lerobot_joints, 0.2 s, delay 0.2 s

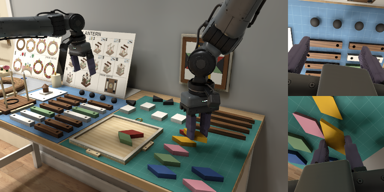R joints 8 78 -74 112 -28 -32 51, 160 -401 870, 0 0 -100, 78 -63 0, 32. L joints -22 7 -12 118 -4 -86 11, 326 186 940, 16 -2 -99, -11 -99 0, 94. Torso joints 788. Base. Camera -453 -603 1219, 80 49 -35, 52 -85 -1
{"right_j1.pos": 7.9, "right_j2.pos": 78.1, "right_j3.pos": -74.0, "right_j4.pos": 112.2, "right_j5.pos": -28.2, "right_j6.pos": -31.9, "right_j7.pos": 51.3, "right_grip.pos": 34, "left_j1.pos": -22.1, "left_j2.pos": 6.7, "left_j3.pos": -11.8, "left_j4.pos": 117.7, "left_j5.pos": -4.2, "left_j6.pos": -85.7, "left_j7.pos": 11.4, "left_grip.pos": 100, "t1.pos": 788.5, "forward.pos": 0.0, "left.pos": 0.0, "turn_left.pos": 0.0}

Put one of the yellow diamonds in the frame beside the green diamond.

{"right_j1.pos": 5.3, "right_j2.pos": 69.4, "right_j3.pos": -77.1, "right_j4.pos": 120.6, "right_j5.pos": -27.2, "right_j6.pos": -49.0, "right_j7.pos": 77.8, "right_grip.pos": 23, "left_j1.pos": -22.1, "left_j2.pos": 6.7, "left_j3.pos": -11.8, "left_j4.pos": 117.8, "left_j5.pos": -4.2, "left_j6.pos": -85.7, "left_j7.pos": 11.4, "left_grip.pos": 100, "t1.pos": 788.5, "forward.pos": 0.0, "left.pos": 0.0, "turn_left.pos": 0.0}
